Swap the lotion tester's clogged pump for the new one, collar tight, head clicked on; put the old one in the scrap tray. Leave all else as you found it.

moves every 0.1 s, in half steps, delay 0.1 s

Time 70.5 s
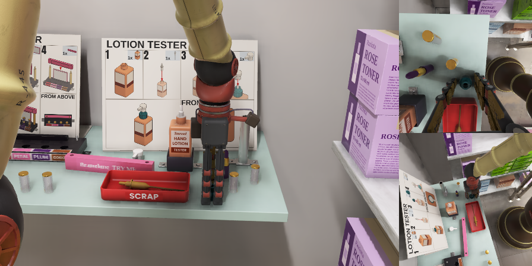C524 R510622449500600500505500400048e482479380

R499498498502500499460
R499498498502500499460
hold
hold
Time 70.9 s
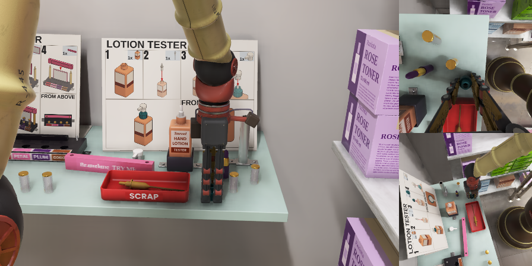C524 R510622449500600500504500400030e482479380

hold
hold
hold
R499482498500498500500
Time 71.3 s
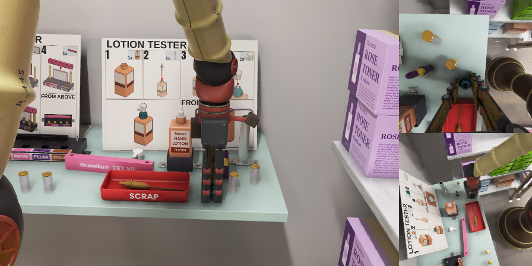C524 R510622449500600500504500400030e482479380

R499460498500496500500
R498432501500486500500
R494414502500476500500
R494396505500464500500
